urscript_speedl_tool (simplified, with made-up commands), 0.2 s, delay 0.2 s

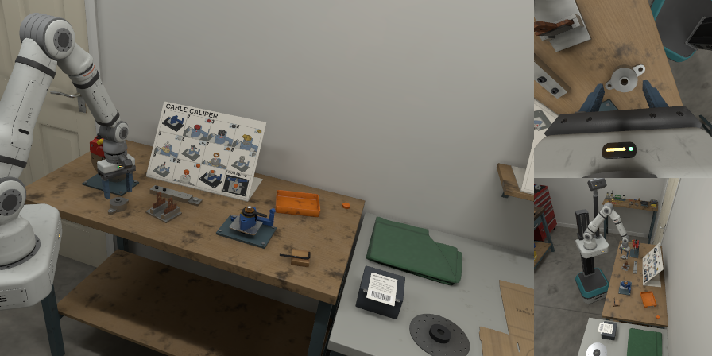R -423 788 1278, 0 100 0, -70 0 -71, 70. Base. Camera 852, 5 47 88, 99 -10 0

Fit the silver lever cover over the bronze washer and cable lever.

speedl(in_tool([-0.001, 0.003, 0.011, 0.00, 0.00, 0.00]), a=5)
rq_move(93)
set_base([0.000, 0.000, 0.00])
